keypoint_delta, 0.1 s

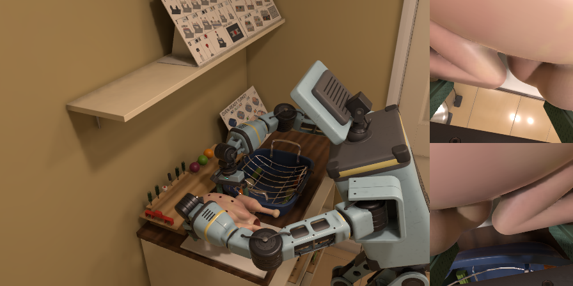R 12 974 1253, 10 99 -12, -85 15 50, 110. L -88 1002 1043, 27 94 20, 89 -16 -43, 110. Base. Camera 1097, -3 49 87, 100 7 0

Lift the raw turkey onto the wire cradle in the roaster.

R496466489499497496494499487 L513461513498500514505495509 B500500500
